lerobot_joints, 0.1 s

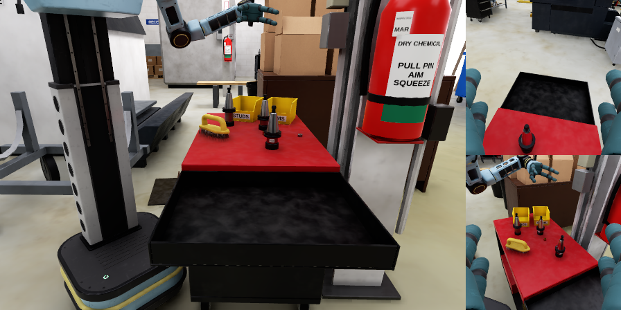R joints 39 30 -21 92 121 -90 24, 446 -70 1184, -28 94 -18, 95 30 7, 112, tips 19 -66 131, 19 66 131, -19 66 131, -19 -66 131. L joints -36 27 74 105 123 -92 26, 285 491 1128, 79 -58 -22, -58 -81 6, 112, tips 19 66 131, 19 -66 131, -19 -66 131, -19 66 131. Torso joints 784. Camera 1035 -347 1022, -68 65 -35, 69 72 0
{"right_j1.pos": 38.8, "right_j2.pos": 30.4, "right_j3.pos": -21.4, "right_j4.pos": 92.3, "right_j5.pos": 120.6, "right_j6.pos": -90.1, "right_j7.pos": 24.2, "right_grip.pos": 100, "right_thumb_x.pos": 18.6, "right_thumb_y.pos": -65.8, "right_thumb_z.pos": 131.2, "right_index_x.pos": 18.6, "right_index_y.pos": 65.7, "right_index_z.pos": 131.2, "right_middle_x.pos": -18.6, "right_middle_y.pos": 65.7, "right_middle_z.pos": 131.2, "right_ring_x.pos": -18.6, "right_ring_y.pos": -65.7, "right_ring_z.pos": 131.2, "left_j1.pos": -35.6, "left_j2.pos": 26.6, "left_j3.pos": 74.4, "left_j4.pos": 105.5, "left_j5.pos": 122.6, "left_j6.pos": -91.6, "left_j7.pos": 25.9, "left_grip.pos": 100, "left_thumb_x.pos": 18.6, "left_thumb_y.pos": 66.1, "left_thumb_z.pos": 131.0, "left_index_x.pos": 18.6, "left_index_y.pos": -66.2, "left_index_z.pos": 131.0, "left_middle_x.pos": -18.6, "left_middle_y.pos": -66.2, "left_middle_z.pos": 131.0, "left_ring_x.pos": -18.6, "left_ring_y.pos": 66.2, "left_ring_z.pos": 131.0, "t1.pos": 784.1}

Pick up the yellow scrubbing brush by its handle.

{"right_j1.pos": 38.5, "right_j2.pos": 30.4, "right_j3.pos": -21.6, "right_j4.pos": 91.9, "right_j5.pos": 120.5, "right_j6.pos": -90.1, "right_j7.pos": 23.6, "right_grip.pos": 100, "right_thumb_x.pos": 18.6, "right_thumb_y.pos": -65.8, "right_thumb_z.pos": 131.2, "right_index_x.pos": 18.6, "right_index_y.pos": 65.7, "right_index_z.pos": 131.2, "right_middle_x.pos": -18.6, "right_middle_y.pos": 65.7, "right_middle_z.pos": 131.2, "right_ring_x.pos": -18.6, "right_ring_y.pos": -65.7, "right_ring_z.pos": 131.2, "left_j1.pos": -35.6, "left_j2.pos": 26.3, "left_j3.pos": 74.1, "left_j4.pos": 105.4, "left_j5.pos": 122.4, "left_j6.pos": -91.6, "left_j7.pos": 25.3, "left_grip.pos": 100, "left_thumb_x.pos": 18.6, "left_thumb_y.pos": 66.1, "left_thumb_z.pos": 131.0, "left_index_x.pos": 18.6, "left_index_y.pos": -66.2, "left_index_z.pos": 131.0, "left_middle_x.pos": -18.6, "left_middle_y.pos": -66.2, "left_middle_z.pos": 131.0, "left_ring_x.pos": -18.6, "left_ring_y.pos": 66.2, "left_ring_z.pos": 131.0, "t1.pos": 804.0}
